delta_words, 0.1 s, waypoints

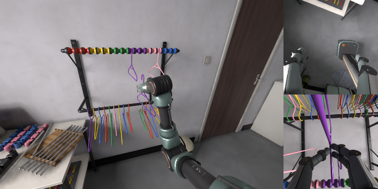R 12 210 581, -24 38 89, -96 0 -26, 1, tips 0 -10 145, 12 8 147, -12 9 147. L -494 290 -36, 0 100 0, 87 0 50, 126, tips 0 75 145, 12 -74 147, -12 -74 147. Base. Head -30 23. Camera 642, 0 39 92, 100 0 0

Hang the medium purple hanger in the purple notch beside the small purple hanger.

R left 2 up 77 away 34 tipaway 4 tipleft 1 close 1t500506497i500495498m500496498 L right 0 tipaway 0 B500500500 E501500
